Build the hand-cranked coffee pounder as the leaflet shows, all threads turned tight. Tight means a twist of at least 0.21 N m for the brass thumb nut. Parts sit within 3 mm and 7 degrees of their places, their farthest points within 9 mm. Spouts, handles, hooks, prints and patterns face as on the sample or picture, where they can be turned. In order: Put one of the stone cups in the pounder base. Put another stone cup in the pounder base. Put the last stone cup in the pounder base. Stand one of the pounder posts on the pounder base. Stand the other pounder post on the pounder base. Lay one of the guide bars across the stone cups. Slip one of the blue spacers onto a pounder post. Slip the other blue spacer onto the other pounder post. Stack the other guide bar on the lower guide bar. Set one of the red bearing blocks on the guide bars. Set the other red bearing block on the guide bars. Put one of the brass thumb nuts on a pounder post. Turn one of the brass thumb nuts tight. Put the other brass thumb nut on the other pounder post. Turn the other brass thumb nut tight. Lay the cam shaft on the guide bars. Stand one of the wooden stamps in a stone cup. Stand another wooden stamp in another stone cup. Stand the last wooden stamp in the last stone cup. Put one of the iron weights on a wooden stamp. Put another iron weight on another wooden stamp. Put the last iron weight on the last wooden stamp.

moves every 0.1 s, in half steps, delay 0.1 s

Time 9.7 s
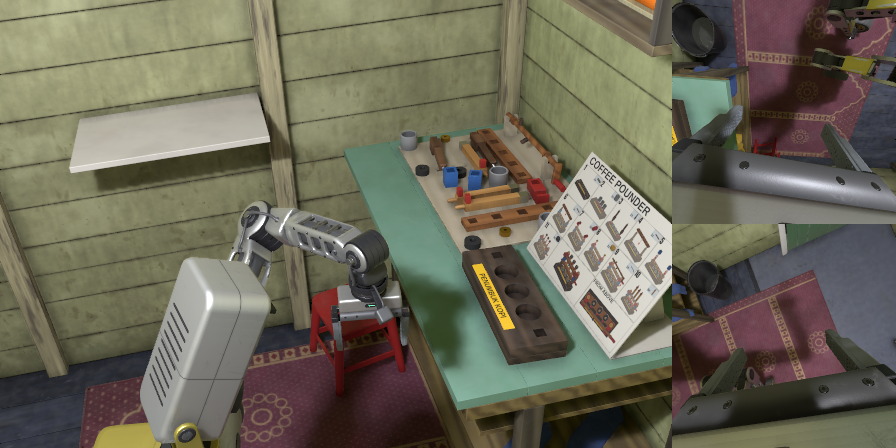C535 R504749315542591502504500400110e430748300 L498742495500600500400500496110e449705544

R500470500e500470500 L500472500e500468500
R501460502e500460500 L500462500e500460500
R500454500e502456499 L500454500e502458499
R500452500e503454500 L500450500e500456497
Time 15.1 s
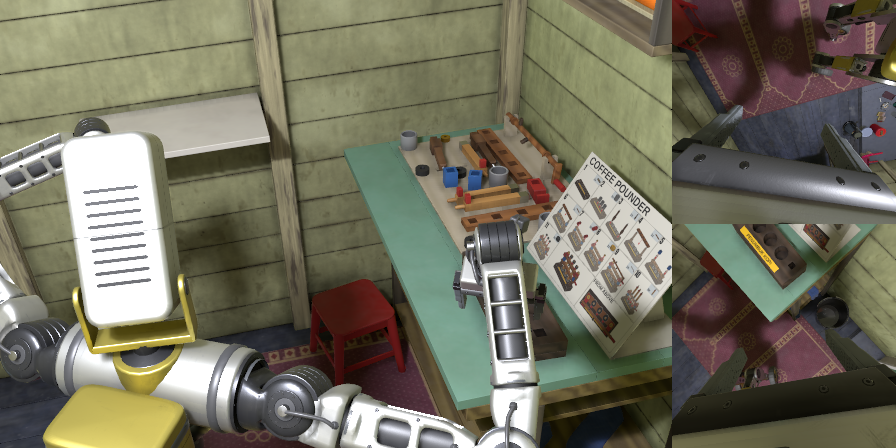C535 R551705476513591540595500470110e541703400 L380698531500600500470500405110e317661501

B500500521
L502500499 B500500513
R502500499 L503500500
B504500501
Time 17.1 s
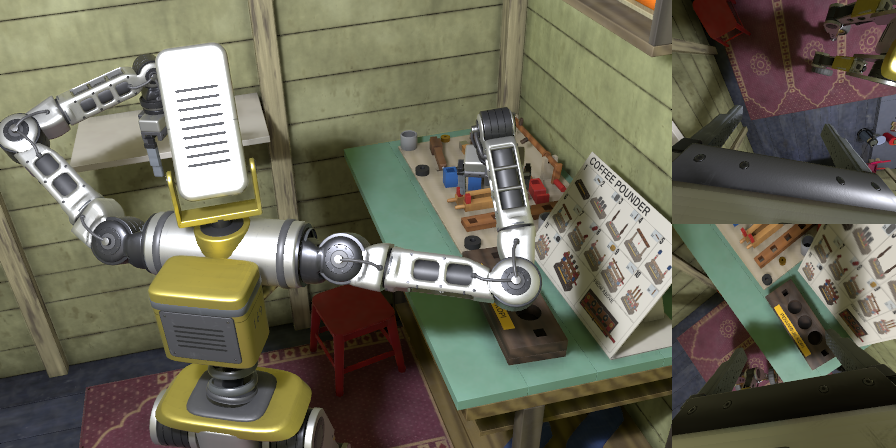C535 R566705566510591541597500477110e561704490 L392698609500600500477500403110e331661574

B538500500
B530500500
B521500500
B511500500
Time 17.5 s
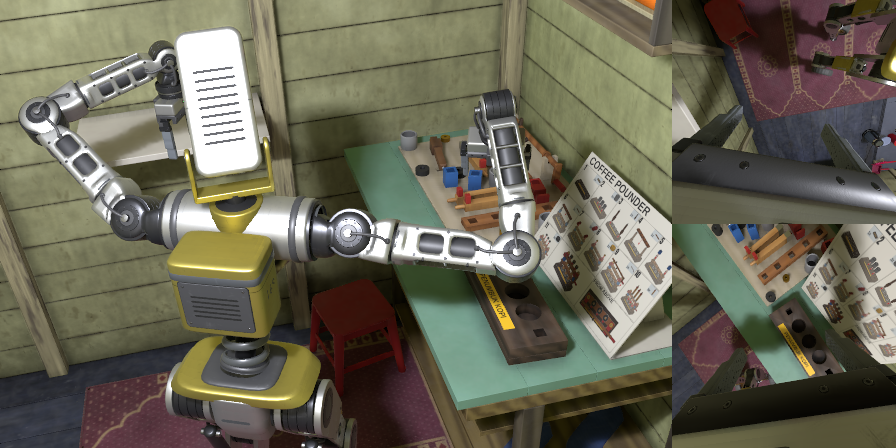C535 R571705583510591541597500477110e565704507 L396699626500600500477500403110e335661591

hold
hold
hold
hold
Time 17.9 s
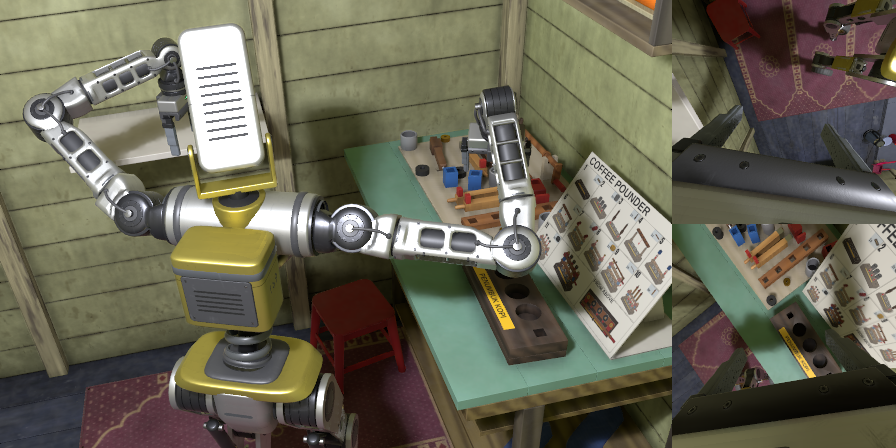C535 R571705586510591541597500477110e566704510 L396698629500600500477500403110e336661594

hold
hold
hold
B505500500
B515500500
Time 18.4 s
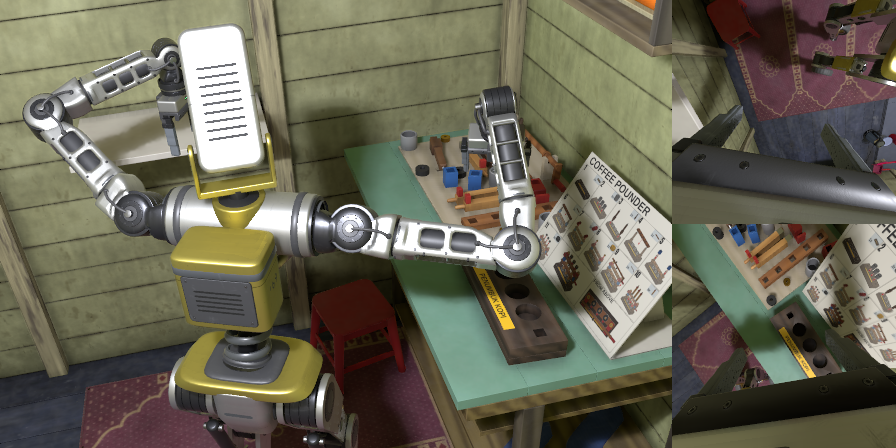C535 R571705586510591541597500477110e566704510 L396698629500600500477500403110e336661594

B527500500
B538500500
B547500500
B554500500
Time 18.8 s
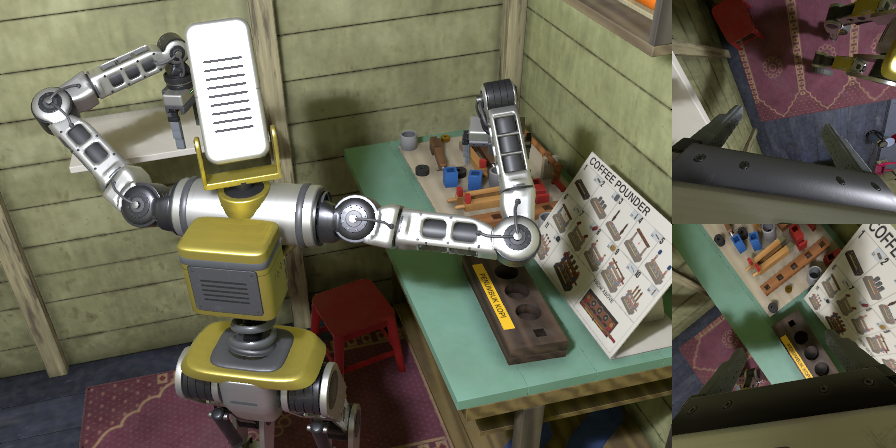C535 R573705596510591541597500477110e568704520 L399698639500600500477500403110e338661604

B559500500
B563500500
B565500500
B564500500
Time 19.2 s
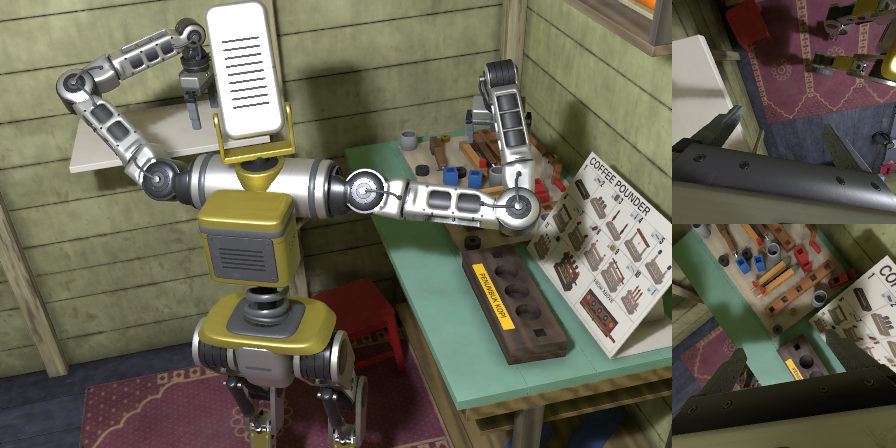C535 R579705621510591541597500477110e574704545 L404698664500600500477500403110e344661630

B561500500
B556500500
B549500500
B541500501
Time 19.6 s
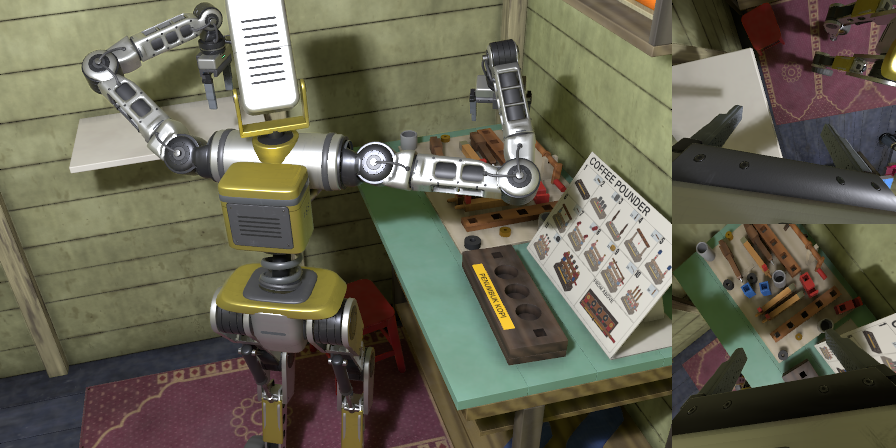C535 R586705648510591541597500477110e581704572 L411698691500600500477500403110e350661656

B531500501
B520500500
B509500499
B501500498
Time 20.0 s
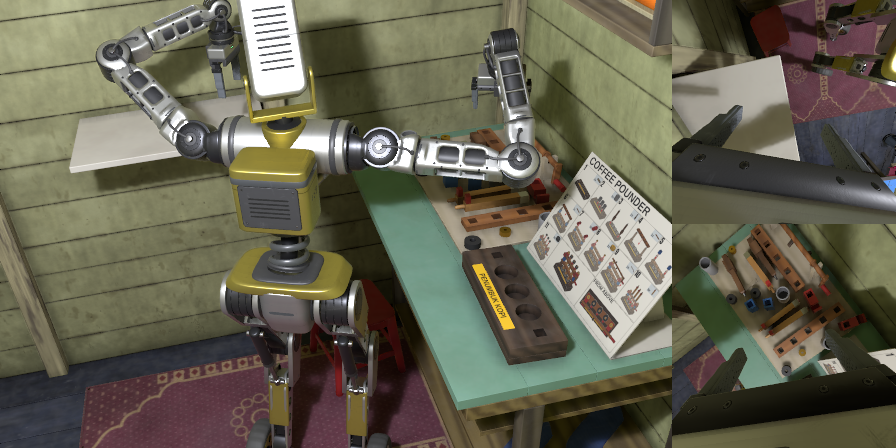C535 R589705663510591541597500477110e584704586 L414699706500600500477500403110e353661670

B499500493
B499500487
B500500481
B501500476
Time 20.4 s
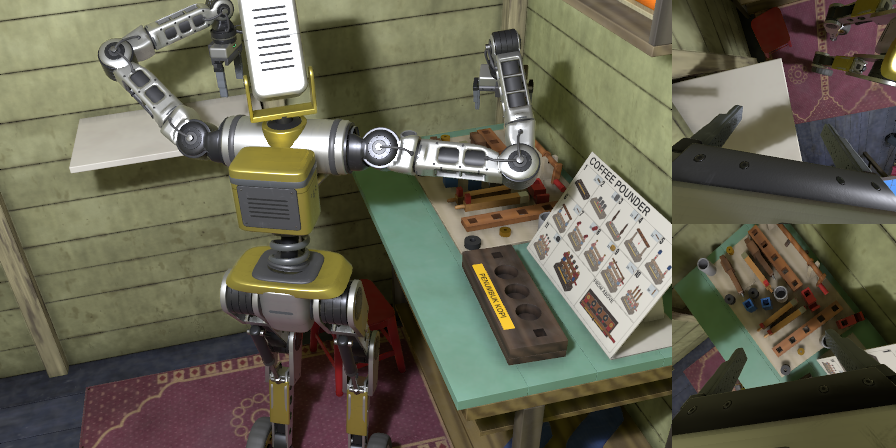C535 R590705660511591541597500475110e583704584 L416698706500600500475500403110e355661673

R500500497 B501500470
L501500502 B500500464
B500500459
L502500499 B500500454
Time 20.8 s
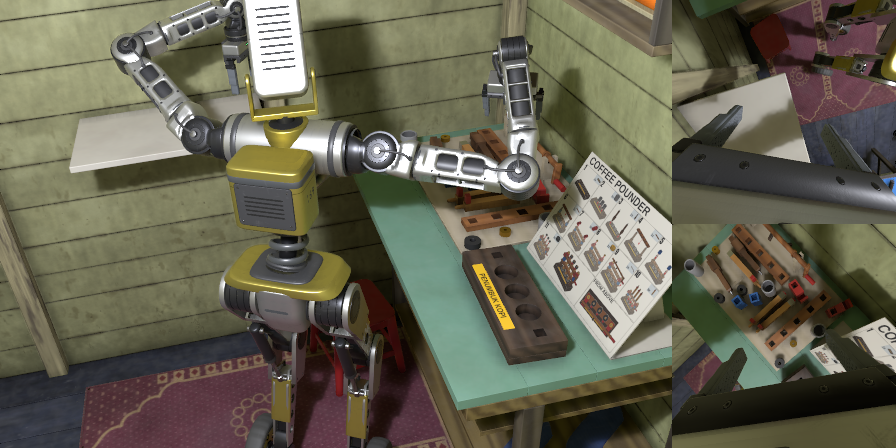C535 R594705647514591540594500467110e581704572 L425698709500600500467500406110e361661681

B500500449
B500500445
B500500441
R502500499 B500500436
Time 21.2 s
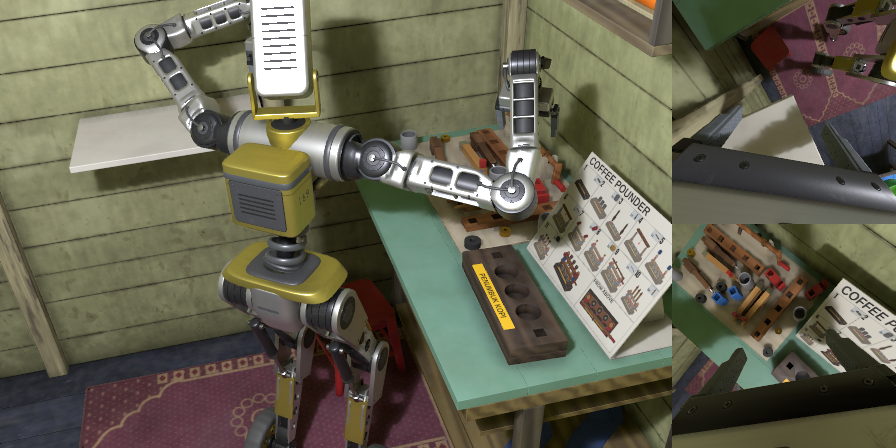C535 R599705625520591537588500452110e574704553 L442698713500600500452500412110e374661695

B500500432
B500500429
B500500427
B500500424
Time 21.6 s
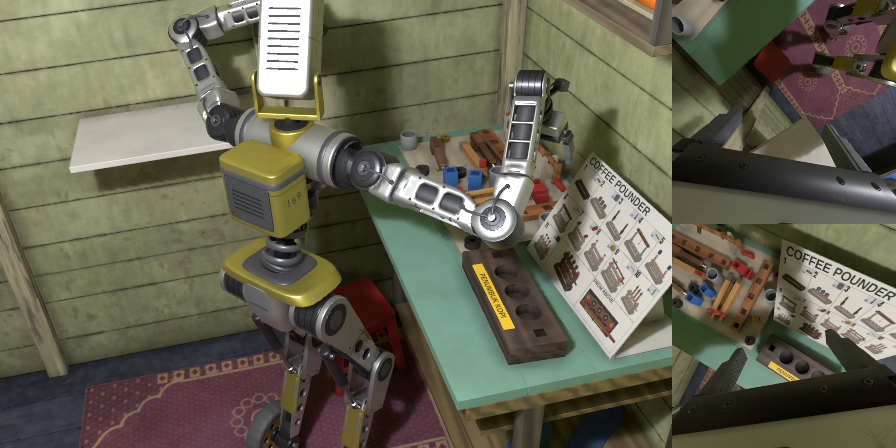C535 R600705599527591533578500438110e561704530 L461698713500600500437500422110e394661710

L502500499 B500500422
R499500498 B500500420
B500500418
B500500417
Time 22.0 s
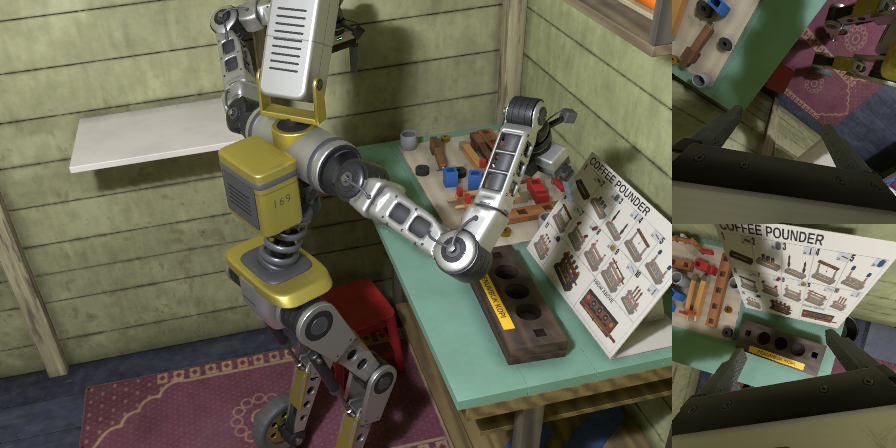C535 R593705560534591525559500419110e539704506 L490698708500600500419500441110e421661721

B500500416
B500500416
B500500416
B500500417
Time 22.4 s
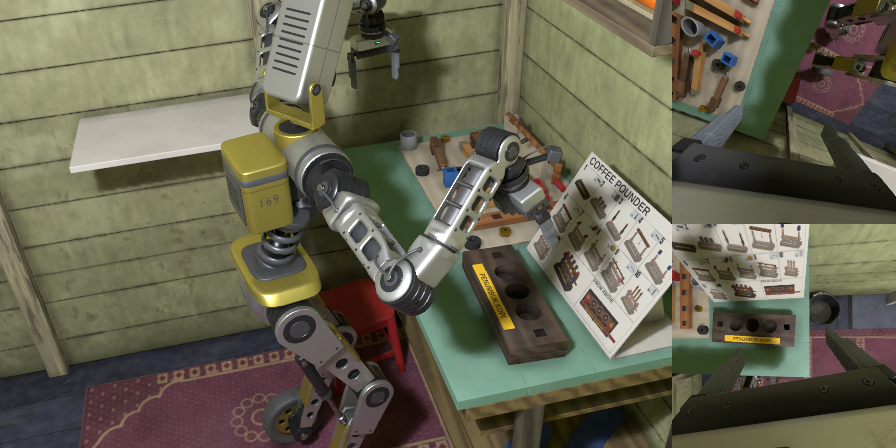C535 R577705526540591515536500407110e511704488 L515698695500600500407500464110e452661726

B500500418
B500500419
B500500421
B500500423
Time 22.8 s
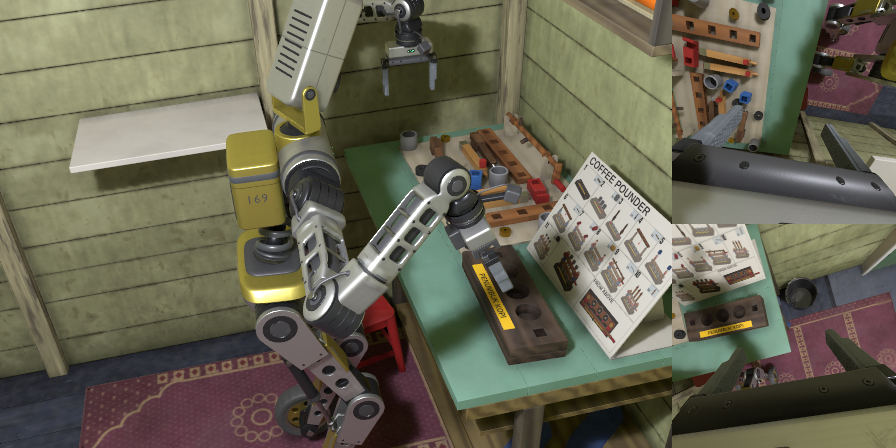C535 R552705498542591504511500401110e479704478 L536698677500600500401500489110e483661723

B500500426
B500500429
B500500432
R501500502 B500500436
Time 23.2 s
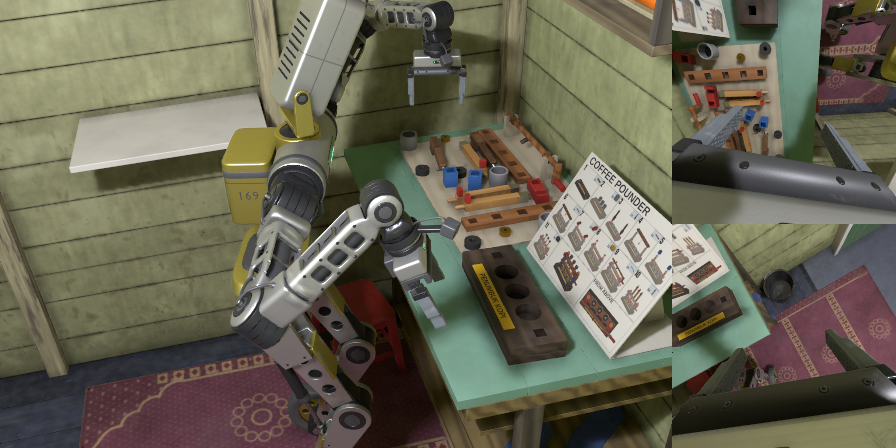C535 R525705478542591495488500401110e449704476 L550698657500600500401500512110e509661713

L501500502 B500500440
B500500444
B500500448
L498500501 B500500452
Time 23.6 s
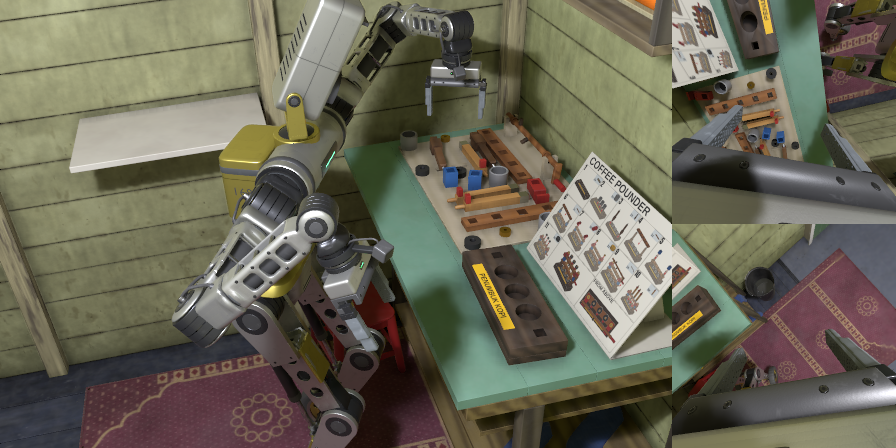C535 R500705468540591487469500405110e425704479 L558698638500600500405500531110e528661701

B500500458
B500500463
R503500500 B500500469
B500500474
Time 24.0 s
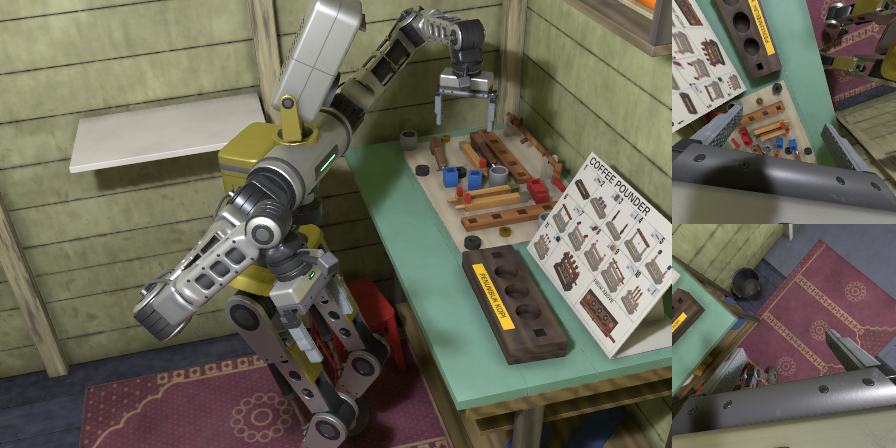C535 R483705463538591482458500409110e408704484 L561698626500600500409500542110e540661691

B500500480
B500500485
L500500503 B500500491
hold
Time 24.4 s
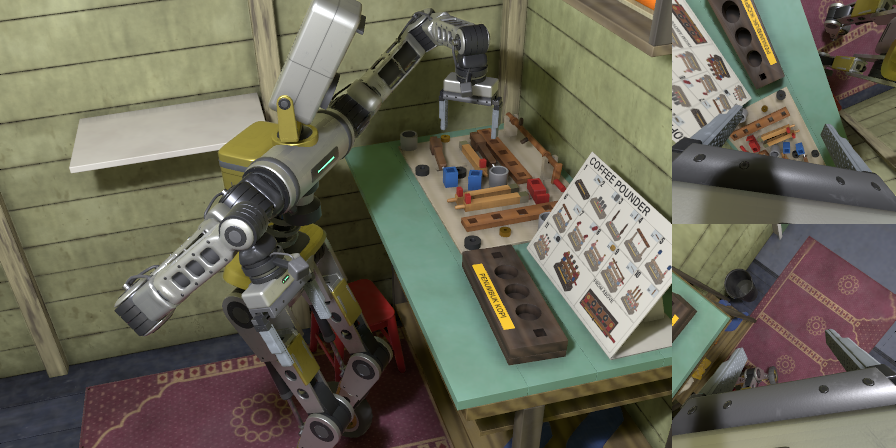C535 R472705461537591479451500413110e400704488 L562698617500600500413500549110e546661685

hold
hold
hold
L500502500500500500463
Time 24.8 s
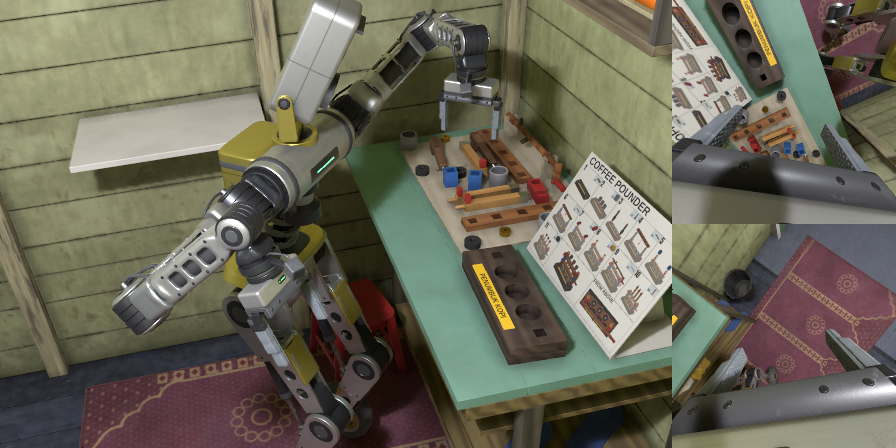C535 R471705461537591479451500413110e400704488 L562698617500600500413500550110e546661685

L503512500495498504500
L506526501489494509500
L509548508483488513500
L515568519479480516500
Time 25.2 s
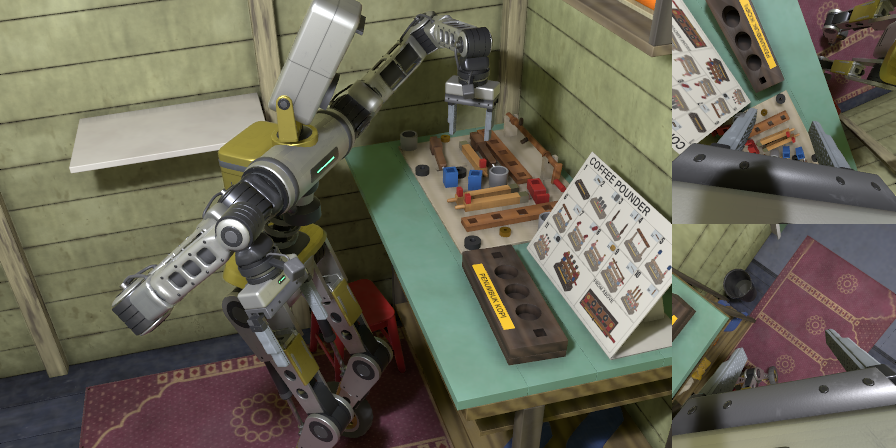C535 R471705461536591479451500413110e400704488 L563701617497600496412499548073e547664687

L523584533479474519500
L531590544481468517500
L542590554487466515500
L548588562494466512500
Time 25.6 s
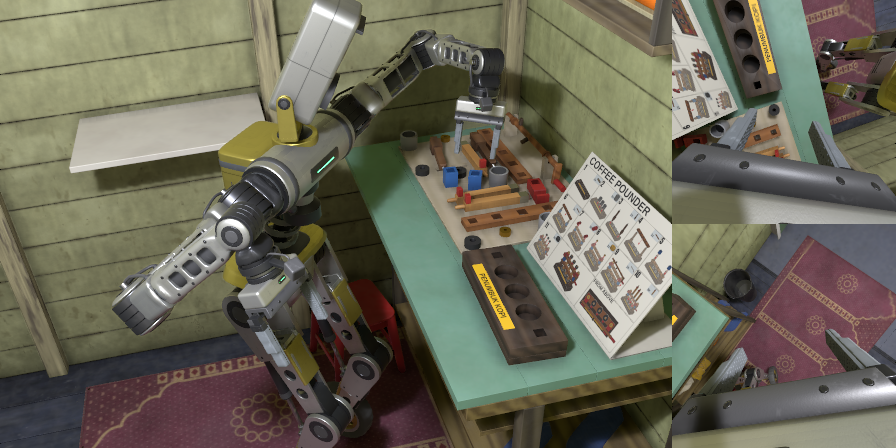C535 R471705461537591479451500413110e400704488 L566716622487597481406494534073e545680699

L548584569499466508500
L545578579502466506500
L538574589506468505500
L533568596511468504500
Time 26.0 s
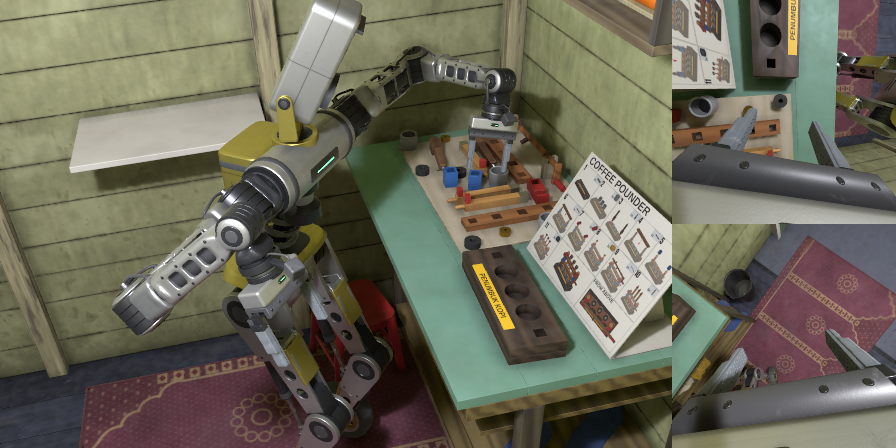C535 R471705461537591479451500413110e400704488 L577735636485595473401486508073e538693707

L530560601514468505500
L529552606517470502500
L534542613521470501500
L538536615524470502500
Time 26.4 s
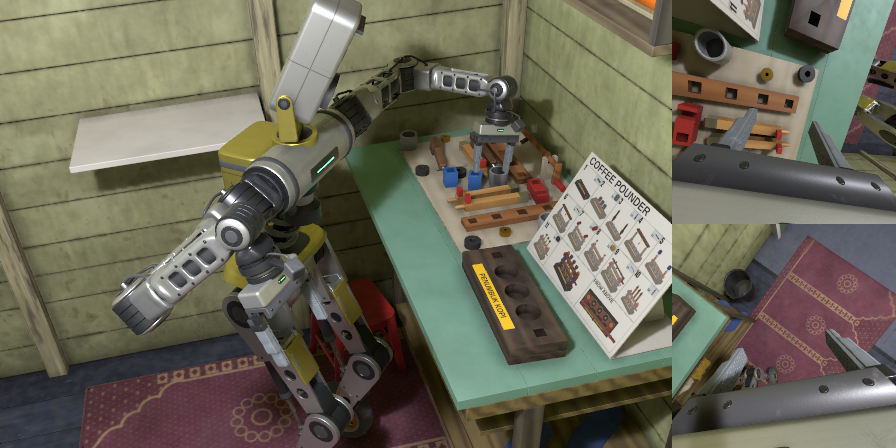C535 R471705461537591479451500413110e400704488 L585751661488597479403483480073e531701712

L541532615527474499500
L542528617530476500500
L541526612532478498500
L538528605530482497500
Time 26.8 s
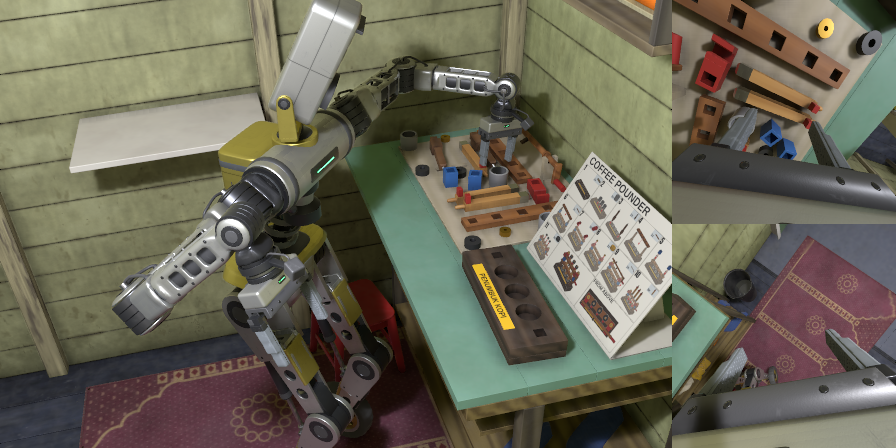C535 R471705461537591479450500413110e400704488 L594759687490599495410489457073e531701712

L530532581524486499500
L523534556519490498500
L514534527
L505532509504500499500
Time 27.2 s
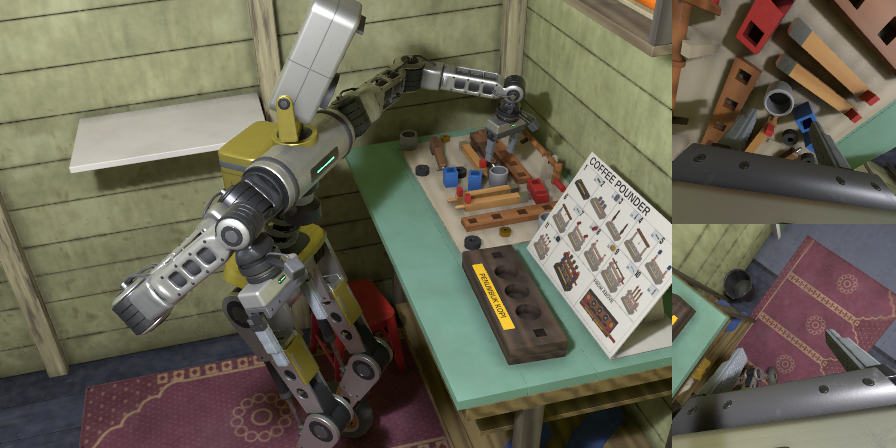C535 R471705461537591479450500413110e400704488 L599765705490599511416497446073e535699710

L501526502
L502516499
L502508499
hold
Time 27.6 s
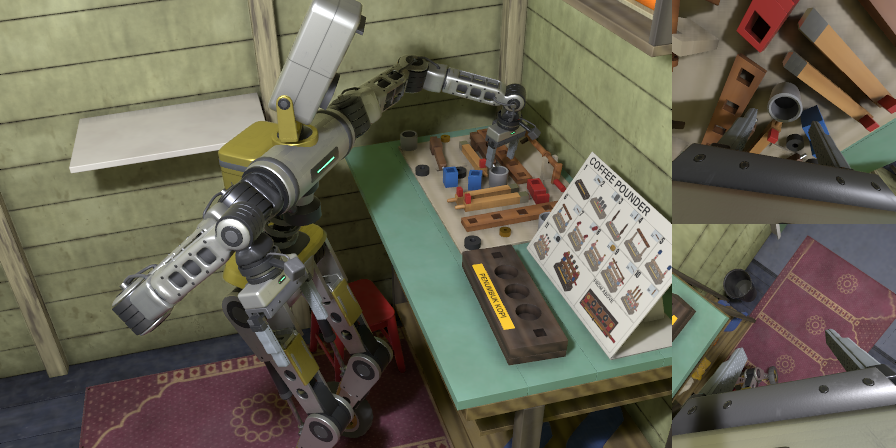C535 R471705461536591479450500413110e400704488 L601772707490598514416500445073e537699708

hold
hold
L498506501
L498516501
L498526501
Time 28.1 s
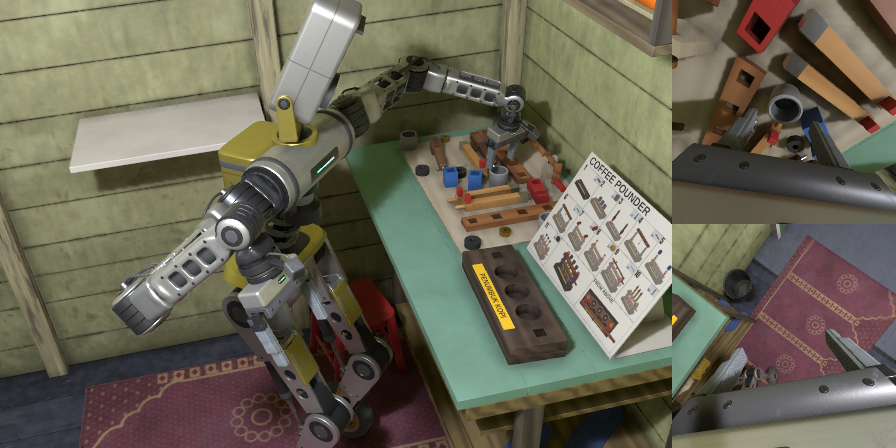C535 R471705461536591479450500413110e400704488 L601772707490598514416500446073e537699708

L500532500
L500532500
L500528500
L500518500
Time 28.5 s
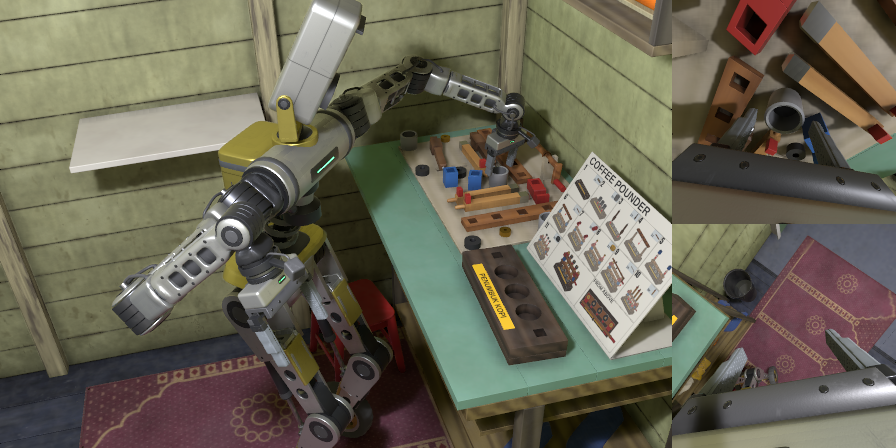C535 R471705461536591479450500413110e400704488 L600778707490598515416500446073e539699707

L500510500499500498500
hold
hold
hold
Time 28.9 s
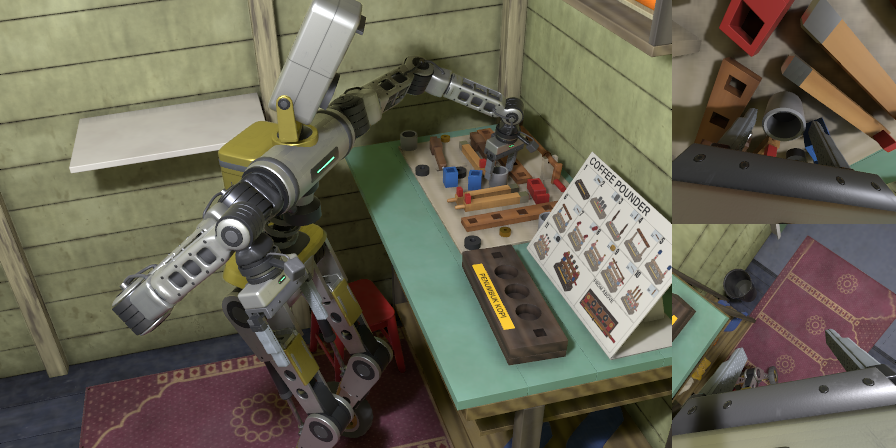C535 R471705461536591479450500413110e400704488 L600782707491599514416500445073e540699706

L502500499500500500460
L500500500500500500460
L500500500500500500460
L500500500500500500490
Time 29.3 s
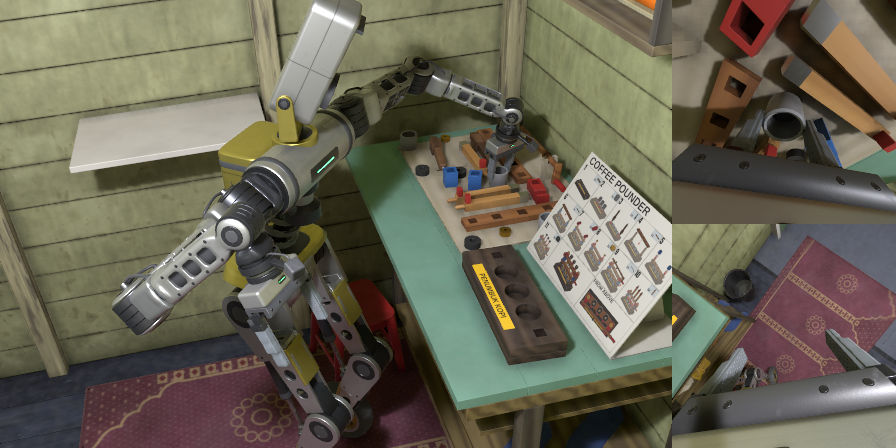C535 R471705461536591479450500413110e400704488 L600782707491599514416500445055e540699706

L500500500500500500490
L500500500500500500490
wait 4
L500488500
L500474497
L498460481500496497500
L496450462500494497500
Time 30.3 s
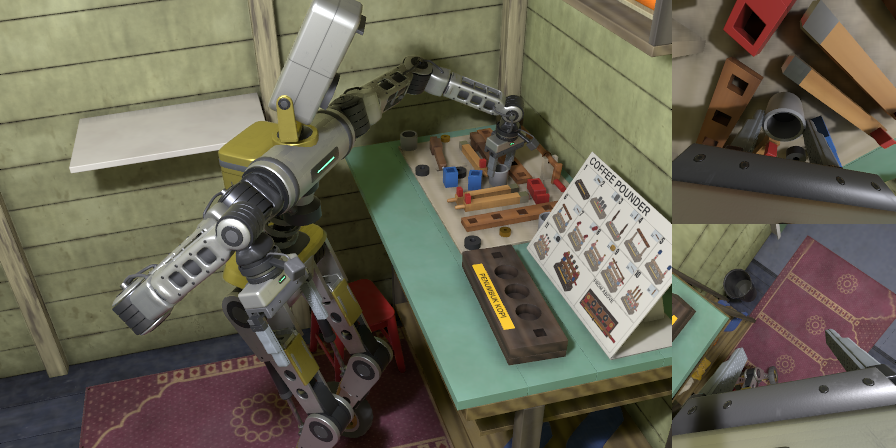C535 R471705461536591479450500413110e400704488 L600779707491599514416500445055e539699707

L494450434499490496500
L489458407498486494500
L483468389497484492500
L480474382495482494500
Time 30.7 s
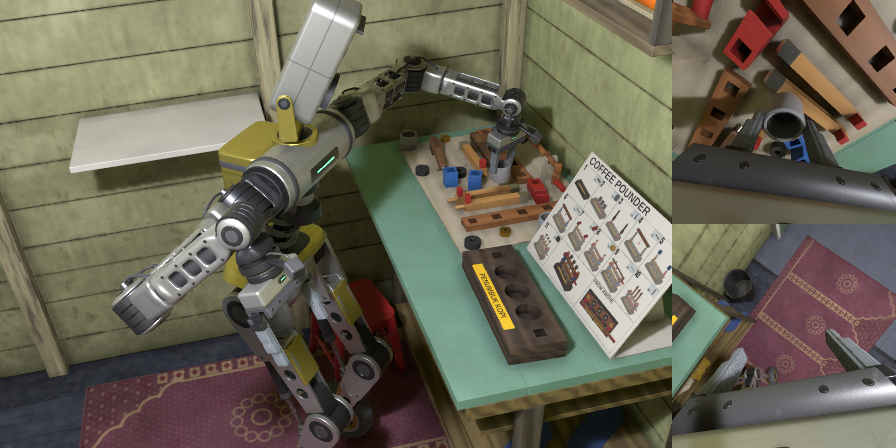C535 R471705461536591479450500413110e400704488 L599769693494599513421503439055e536699709

L480478379495482496500
L483482377496482498500
L489484375496482498500
L491486373496482501500
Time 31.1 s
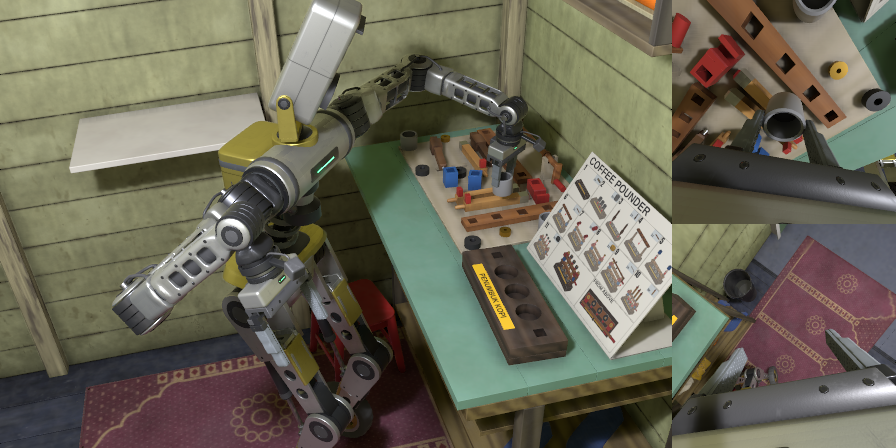C535 R471705461536591479450500413110e400704488 L595765670496599510428504430055e541697705

L485488375496482501500
L479490377497482502500
L474492378497482502500
L476494377498482504500e549482422
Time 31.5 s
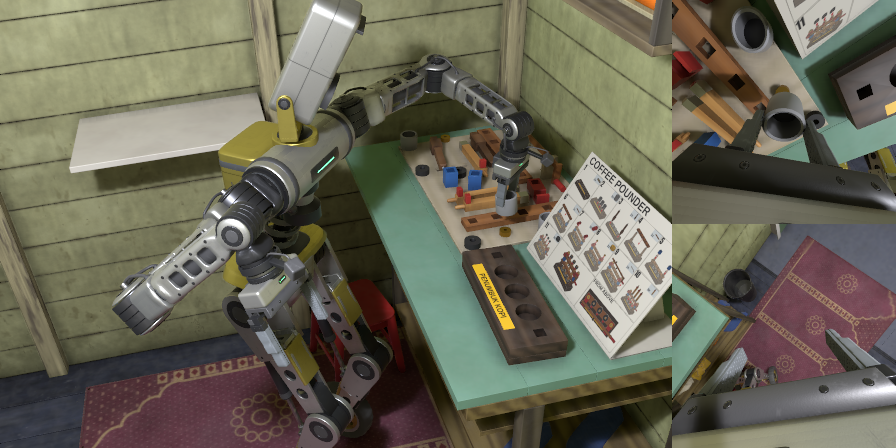C535 R471705461536591479450500413110e400704488 L591762639494600506440502420055e553693693

L479496377499482506500e547482411
L483498377502482506500
L484502381502482506500
L486504390502482506500
